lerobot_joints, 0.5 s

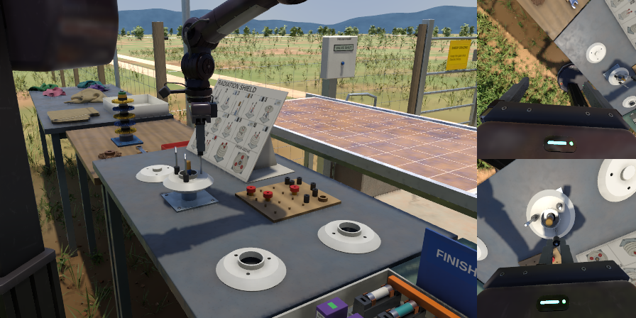R joints 89 43 -114 114 -67 -11 40, 383 -163 149, 0 0 -100, 87 50 0, 14. L joints -25 136 32 104 -76 39 133, 461 317 443, 0 0 -100, 0 -100 0, 110. Torso joints 909. Base. Camera -511 -593 440, 89 32 -32, 34 -94 0
{"right_j1.pos": 88.6, "right_j2.pos": 42.8, "right_j3.pos": -114.3, "right_j4.pos": 114.4, "right_j5.pos": -67.0, "right_j6.pos": -11.2, "right_j7.pos": 39.7, "right_grip.pos": 12, "left_j1.pos": -25.1, "left_j2.pos": 136.1, "left_j3.pos": 31.9, "left_j4.pos": 104.4, "left_j5.pos": -75.7, "left_j6.pos": 38.6, "left_j7.pos": 132.5, "left_grip.pos": 100, "t1.pos": 908.7, "forward.pos": 0.0, "left.pos": 0.0, "turn_left.pos": 0.0}

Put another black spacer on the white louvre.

{"right_j1.pos": 82.9, "right_j2.pos": 39.9, "right_j3.pos": -117.8, "right_j4.pos": 107.9, "right_j5.pos": -60.3, "right_j6.pos": -14.7, "right_j7.pos": 35.6, "right_grip.pos": 21, "left_j1.pos": -25.2, "left_j2.pos": 136.0, "left_j3.pos": 31.9, "left_j4.pos": 104.6, "left_j5.pos": -75.6, "left_j6.pos": 38.5, "left_j7.pos": 132.6, "left_grip.pos": 100, "t1.pos": 909.9, "forward.pos": 0.0, "left.pos": 0.0, "turn_left.pos": 0.0}
